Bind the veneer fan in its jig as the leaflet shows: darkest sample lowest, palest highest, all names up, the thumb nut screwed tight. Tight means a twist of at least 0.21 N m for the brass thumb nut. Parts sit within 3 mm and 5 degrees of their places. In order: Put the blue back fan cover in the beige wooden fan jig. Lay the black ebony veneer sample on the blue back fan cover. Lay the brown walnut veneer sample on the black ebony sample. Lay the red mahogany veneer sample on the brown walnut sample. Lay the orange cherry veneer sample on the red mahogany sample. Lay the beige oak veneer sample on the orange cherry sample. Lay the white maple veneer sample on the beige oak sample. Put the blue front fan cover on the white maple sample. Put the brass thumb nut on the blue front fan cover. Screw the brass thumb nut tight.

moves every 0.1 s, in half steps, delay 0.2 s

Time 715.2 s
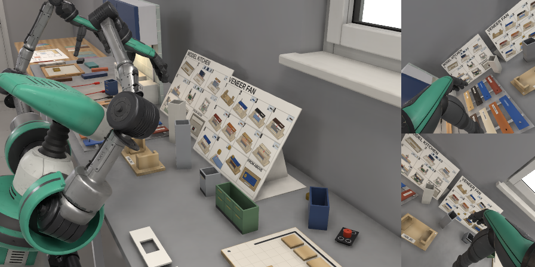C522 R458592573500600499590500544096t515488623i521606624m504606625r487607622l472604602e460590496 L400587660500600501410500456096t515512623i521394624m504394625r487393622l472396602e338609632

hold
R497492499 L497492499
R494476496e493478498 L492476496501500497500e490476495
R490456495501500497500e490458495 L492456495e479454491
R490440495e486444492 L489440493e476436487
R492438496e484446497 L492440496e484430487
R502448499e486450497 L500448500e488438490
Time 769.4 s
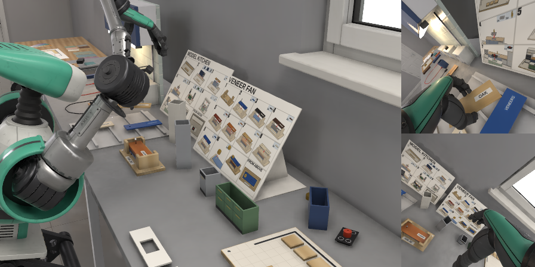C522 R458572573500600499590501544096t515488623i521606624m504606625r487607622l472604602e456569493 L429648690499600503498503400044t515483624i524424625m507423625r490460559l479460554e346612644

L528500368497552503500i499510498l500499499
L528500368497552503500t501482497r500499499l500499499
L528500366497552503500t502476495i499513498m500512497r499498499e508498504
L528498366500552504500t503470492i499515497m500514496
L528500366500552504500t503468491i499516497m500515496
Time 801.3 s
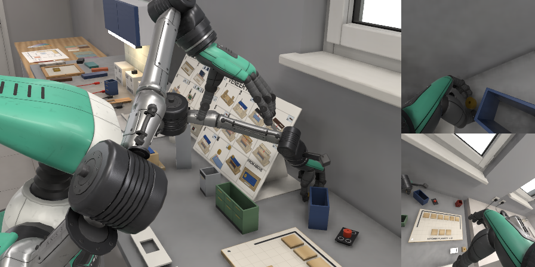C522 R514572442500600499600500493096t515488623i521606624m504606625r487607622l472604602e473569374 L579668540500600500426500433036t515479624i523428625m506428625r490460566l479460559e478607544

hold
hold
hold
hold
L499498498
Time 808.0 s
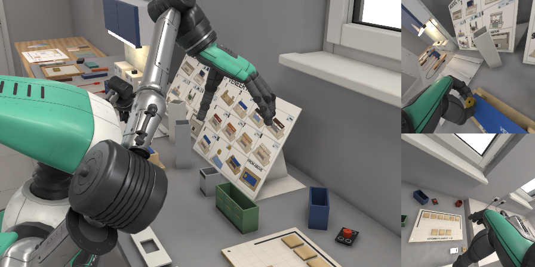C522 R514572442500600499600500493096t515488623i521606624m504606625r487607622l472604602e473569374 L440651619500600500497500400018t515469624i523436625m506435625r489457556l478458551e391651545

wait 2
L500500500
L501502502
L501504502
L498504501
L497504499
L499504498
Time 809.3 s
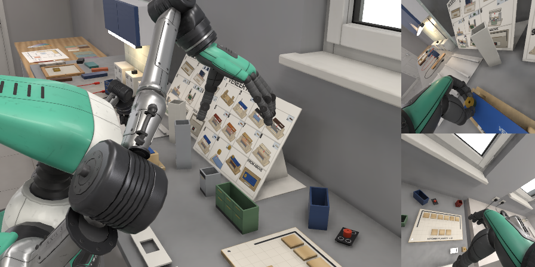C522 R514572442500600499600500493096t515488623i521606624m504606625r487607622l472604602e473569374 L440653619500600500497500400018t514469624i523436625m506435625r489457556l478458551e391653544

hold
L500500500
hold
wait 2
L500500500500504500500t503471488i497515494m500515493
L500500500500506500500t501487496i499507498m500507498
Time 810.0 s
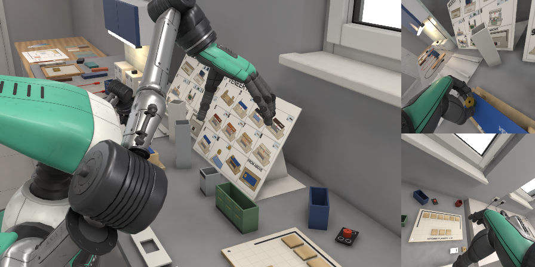C522 R514572442500600499600500493096t515488623i521606624m504606625r487607622l472604602e473569374 L440653619500600500497500400018t514469624i524436625m506435625r489457556l478458551e391653544

L500500500500508500500t500501500i500499500m499500500
L504500500500508500500m500499500
L524502506t500501500i500498500m500498500
L533502515t500501500i500498500m500498500
L489500521501500502500t500501500m500497500
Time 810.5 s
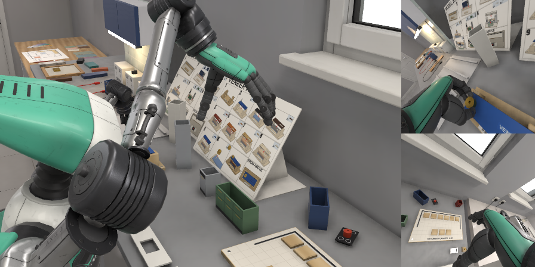C522 R514572442500600499600500493096t515488623i521606624m504606625r487607622l472604602e473569374 L440653619500600500491500400022t514472624i524435625m506434625r489457556l478458551e391653544

L434500518t500500499m500499500
L426500491m500501500
L461502470t492494498
L534502464t498497499r500501502l500501501
L581502477t500500501r501504504l501502505e520492520
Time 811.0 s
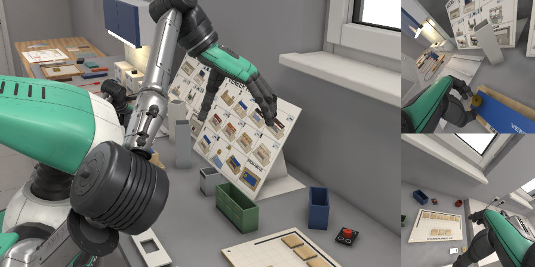C522 R514572442499600499600500493096t515488623i521606624m504606625r487607622l472604602e473569374 L434653620499600500491500400027t515475624i525433625m506432625r489457556l478458551e390653543

L579500505t501501501i500502500r500502506
L534500528i499506499m501503499
L464498535i499501500
L417498522r500500502l500500502
L425498493r500500502l500501502
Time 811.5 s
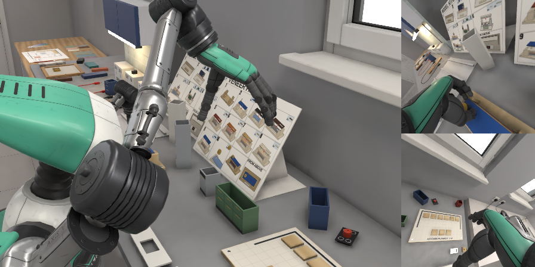C522 R515572442499600499600501493096t515488623i521606624m504606625r487607622l472604602e473569374 L445654621499600500491500400026t515474624i524433625m506433625r490459562l479460556e393652546

L466502470500498500500t494494499r500500502l500500502
L537502463r500500502l500500501
L583500476t500499500r500500502l501500501e520494520
L577500506m500499500e527480533
L536500529i500506498
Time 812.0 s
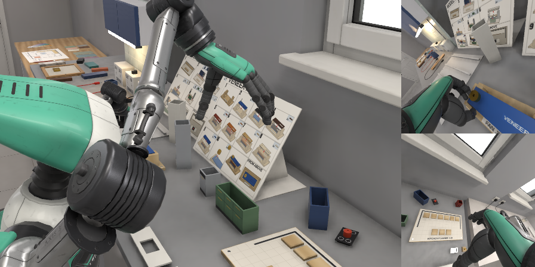C522 R514572442500600499600500493096t515488623i521606624m504606625r487607622l472604602e473569374 L437654617500600500493500400029t515474624i523426627m506433625r490459564l478460558e389655541

L466498534i500501499m500504499
L418496521m500501500l500500501
L424500492
L466502470502498499500t493495499
L538502465
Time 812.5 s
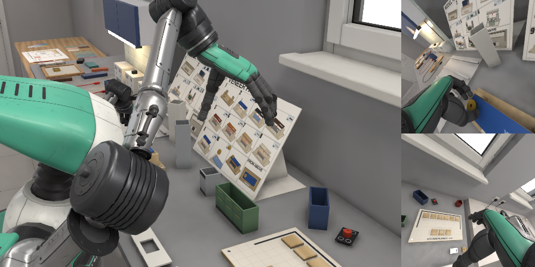C522 R515572441499600499600501493096t515488623i521606624m504606625r487607622l472604602e473569374 L436653622499600500492500400031t519479625i523433625m506433625r490459565l479461559e391653544

L583500476t500499500
L577500506498500501500i501502500e529482532
L534500530i500506500r500501501e518478525
L464498535i500501500
L417498522
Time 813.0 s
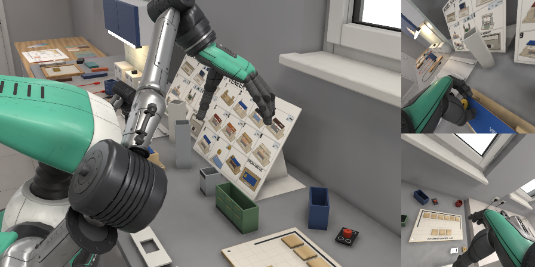C522 R515572442500600499600500493096t515488623i521606624m504606625r487607622l472604602e473569374 L445654619499600500493500400027t515474624i524432625m506431626r490459566l479461560e392654545

L424500492
L466502470t493495499
L538500465
L583500478t499499500
L577500506
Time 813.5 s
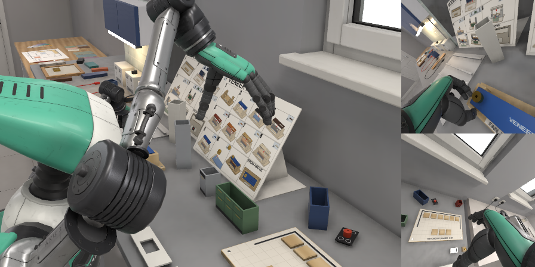C522 R514571442500600499600500493096t515488623i521606624m504606625r487607622l472604602e473569374 L434654618500600500493500400027t515474625i524432625m506432625r490460566l479461560e389655541

L534502528i500506499
L464498535500498500500i500502500e491490499
L417496522
L424498492i500500501
L465502468i500499500
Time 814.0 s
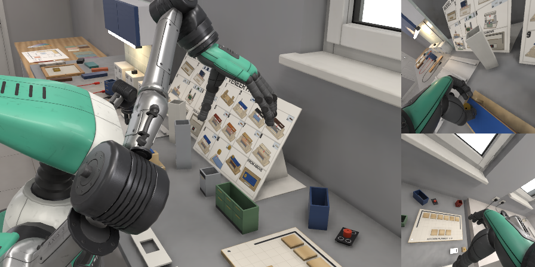C522 R515572442499600499600501493096t515488623i521606624m504606625r487607622l472604602e473569374 L441654622500600500493500400028t519476625i524433625m506432625r490460566l479461560e393653546

L538502465t498497499
L583502478
L577500508
L534500530t501500500i500507499
L464498535i500502500m500504499
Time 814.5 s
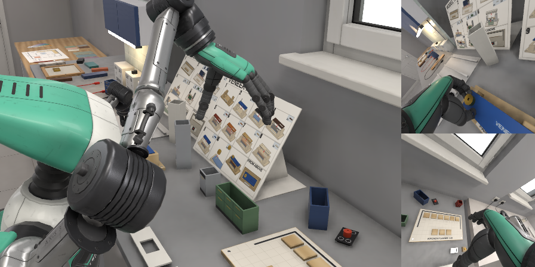C522 R514572442500600499600500493096t515488623i521606624m504606625r487607622l472604602e473569374 L440654617500600501495501400030t514473624i524427626m506430626r490460566l479461560e391654543

L418496521m500501500e471502479
L426498489t499500500
L465502468500498500500t492495499
L536502465
L582502480
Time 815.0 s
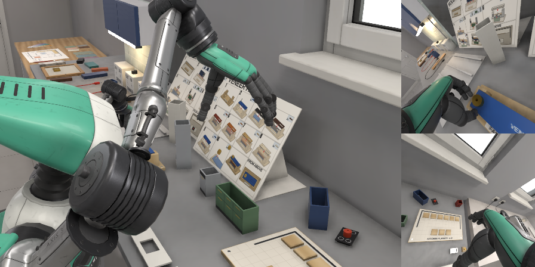C522 R514572442500600499600500493096t515488623i521606624m504606625r487607622l472604602e473569374 L434654620500600500494500400028t516475625i524433625m506433625r490460566l479461560e390654543

L577500508
L534500530t501500500i500506499
L463498533i500501500
L418496520
L426498489t499500500e464512466
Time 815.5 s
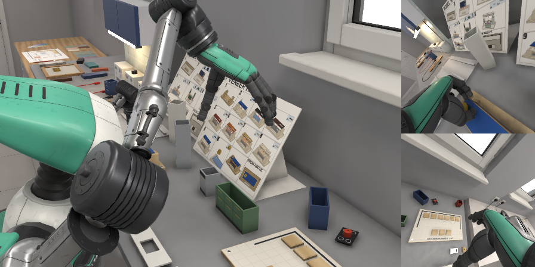C522 R515572442499600499600501493096t515488623i521606624m504606625r487607622l472604602e473569374 L445654621499600500495500400026t515474624i524433625m506432626r490460566l479461560e394653546

L467502467t493495499
L538502465
L582502480500498500500
L578500510
L534500530i500507498
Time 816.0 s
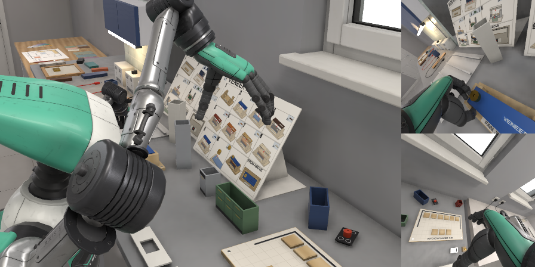C522 R514572442500600499600500493096t515488623i521606624m504606625r487607622l472604602e473569374 L435654617500600500495500400028t515474624i523430626m506432626r490460566l479461560e389655541

L463498533i500501500m501504499
L416498520t501500500
L426498491m500500499e465510468
L467500469t494494500m500499500
L538500465t498497500m500499500
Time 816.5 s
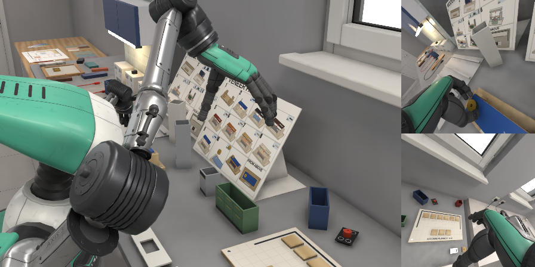C522 R515572441499600499600501493096t515488623i521606624m504606625r487607622l472604602e473569374 L439654622500600500495500400031t520479625i524433626m507433625r490460566l479461560e392654544

L583502478
L577500508i500502499
L533500531498500501500i500506499
L462498535m500504500
L418498520i500501500m500501500
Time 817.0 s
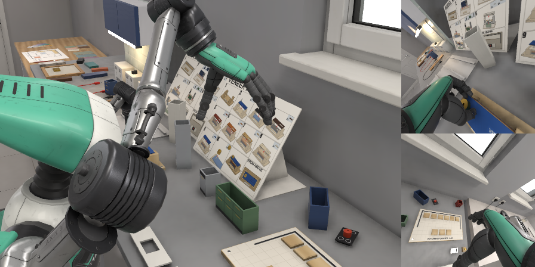C522 R515572442499600499600500493096t515488623i521606624m504606625r487607622l472604602e473569374 L445654619500600500496500400027t515474625i524432625m507431625r490460566l479461560e393654545

L426500489i500499500
L467502467t493495499i500499500e473512472
L539500467
L583500478t500499500
L574500488
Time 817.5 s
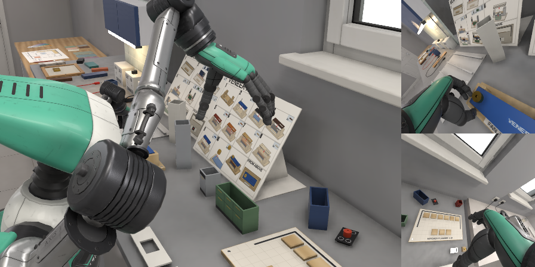C522 R514571442500600499600500493096t515488623i521606624m504606625r487607622l472604602e473569374 L434654618500600500496500400027t515474625i524432626m507432625r490460566l479461560e389655541

L539500490i500506499
L509500495500500500500m500507499
Li500501500m500507499
Lm499504499
L500500511m499504498
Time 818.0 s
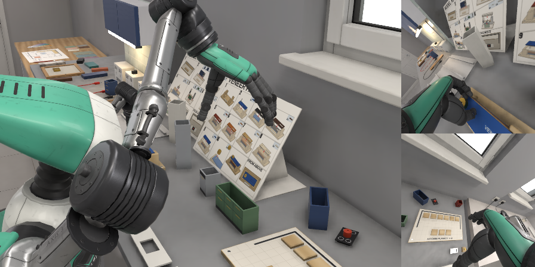C522 R515572442499600499600501493096t515488623i521606624m504606625r487607622l472604602e473569374 L446654616499600500496500400027t515474625i524433625m507431626r490460566l479461560e393654545

L501500532
L476498539
L430498530m500499501
L419498504m500498501
L442500475
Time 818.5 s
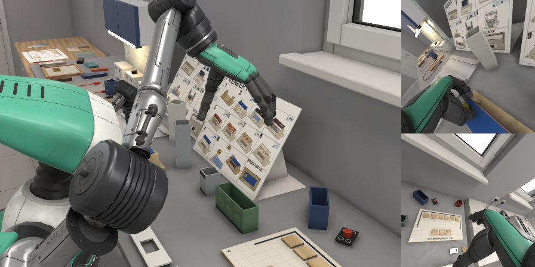C522 R515572442499600499600500493096t515488623i521606624m504606625r487607622l472604602e473569374 L443654621500600500496500400025t517474625i524433626m506435624r490460566l479461560e394653546

L502502465t494494498e486508484
L566502471t499499499e511494513
L583500495
L561500520
L499498532m501505499
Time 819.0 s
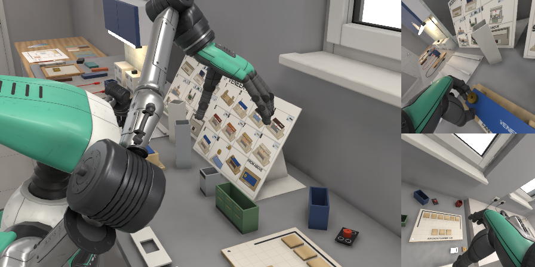C522 R514572442500600499600500493096t515488623i521606624m504606625r487607622l472604602e473569374 L440654617500600501497501400030t514473624i524428626m505430626r490460566l479461560e390655542

L434498529
L415498506
L440500477
L504502464t495494500
L568502471t499498500e513496512
